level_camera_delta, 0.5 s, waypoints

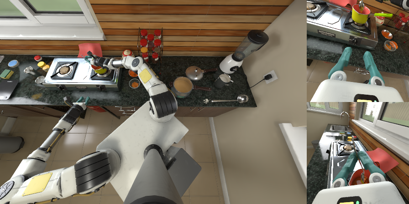R -508 612 595, -94 6 34, 29 -41 87, 1. L -491 679 286, 1 45 89, 100 0 -1, 29. Camera 913, 0 93 36, 100 0 0

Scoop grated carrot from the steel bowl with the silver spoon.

R529462463542494478499 L500500500
